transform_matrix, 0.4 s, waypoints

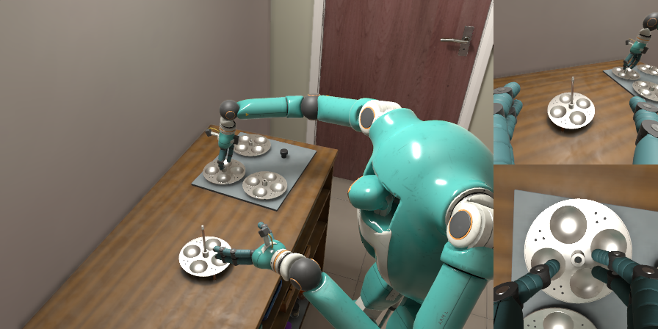R 448 -599 65, 13 -7 -99, -46 -89 0, 38, tips 0 -28 145, 12 27 146, -12 27 146. L 487 -24 220, 47 -85 -25, -87 -49 1, 126, tips 0 75 145, 12 -74 147, -12 -74 147. Base. Camera 627 840 1091, -15 -80 -58, -98 20 -3
right matrix: 0.880 -0.456 0.131 0.448 -0.451 -0.890 -0.065 -0.599 0.146 -0.002 -0.989 0.065; gripper: 0.038; thumb: 0.000 -0.028 0.145; index: 0.012 0.027 0.146; middle: -0.012 0.027 0.146
left matrix: 0.127 -0.872 0.472 0.487 -0.212 -0.489 -0.846 -0.024 0.969 0.007 -0.247 0.220; gripper: 0.126; thumb: 0.000 0.075 0.145; index: 0.012 -0.074 0.147; middle: -0.012 -0.074 0.147
base: 0.000 0.000 0.000

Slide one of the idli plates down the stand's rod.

right matrix: 0.880 -0.456 0.131 0.449 -0.452 -0.890 -0.065 -0.599 0.146 -0.002 -0.989 0.050; gripper: 0.025; thumb: 0.000 -0.021 0.145; index: 0.012 0.020 0.146; middle: -0.012 0.020 0.146
